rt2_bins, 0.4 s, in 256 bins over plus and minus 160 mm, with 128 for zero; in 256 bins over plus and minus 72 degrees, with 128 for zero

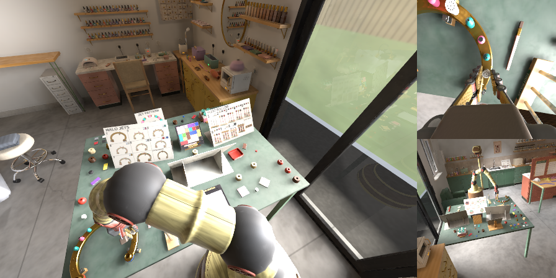R 389 429 70, 1 0 -100, 24 -97 0, 19. Base. Camera 49 163 950, 64 -29 -71, -41 -91 0

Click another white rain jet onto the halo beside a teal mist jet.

0 128 128 120 128 128 128 254 128 128 128
